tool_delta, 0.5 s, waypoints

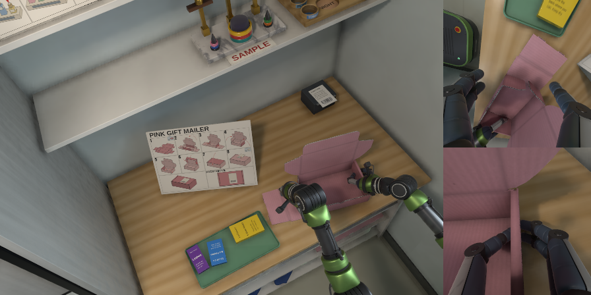R 356 1382 736, -17 67 72, 97 -2 25, 4, tips 0 -10 143, 12 11 145, -12 10 145. L 87 1264 563, 5 99 9, -62 -4 78, 109, tips 0 64 146, 12 -62 147, -12 -62 147. Base. Camera 1411, -12 83 55, 99 14 0

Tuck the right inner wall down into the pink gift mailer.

R508530512510503490496t500510495i500490496m500492497 L497498500515483464460t500479500i500521500m500522500 B500500500
